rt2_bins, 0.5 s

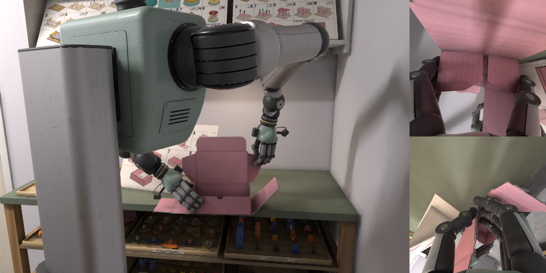R 626 6 156, 0 24 -97, -43 -88 -22, 2, tips 0 -9 145, 23 1 144, 0 11 147, -23 8 147. L 425 150 40, 50 -58 -64, 75 66 0, 126, tips 0 84 141, 23 -67 147, 0 -69 147, -23 -70 146. Base. Camera -431 -592 508, 76 62 -21, 63 -78 -2

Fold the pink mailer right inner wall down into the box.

0 120 115 132 116 135 49 207 128 118 128 128 141 130 128 138 128 128 140 128 128 128 128 128 128 128 11 128 128 128 128 128 128 128 128 128 128 128 128 128 128 128
